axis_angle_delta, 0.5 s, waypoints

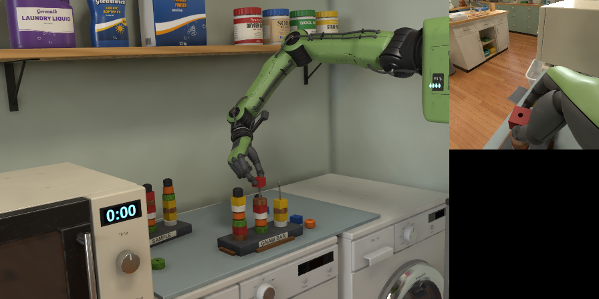R 392 -392 190, -22 50 -84, 91 41 0, 14, tips 15 25 124, 16 64 125, 7 45 62, -10 43 56. Base. Camera 1114 745 508, -47 -86 -17, -87 49 -5

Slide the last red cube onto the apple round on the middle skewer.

position: 0.0 0.1 -0.7; rotation: 0.10 0.01 -1.00 2.5; gripper: 0.0; thumb: 0.1 1.8 -0.5; index: 0.3 -1.8 -0.6; middle: 0.0 0.0 0.0; ring: 0.0 0.0 0.0
base: 0.0 0.0 0.0
